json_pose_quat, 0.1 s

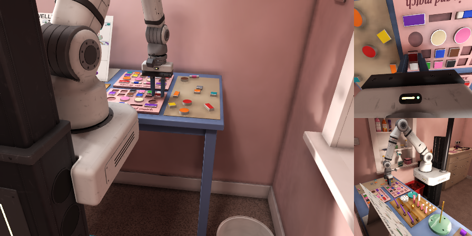R 482 -88 810, -1 0 -100, -6 100 0, 25. Base. Camera -483 -346 1229, 87 16 -47, 20 -98 2
{"arm": {"position": [0.482, -0.088, 0.810], "rotation": [0.005, 0.032, -0.999, 0.000], "gripper": 0.025}, "base": [0.000, 0.000, 0.000]}

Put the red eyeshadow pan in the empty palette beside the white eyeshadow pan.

{"arm": {"position": [0.482, -0.088, 0.806], "gripper": 0.020}}
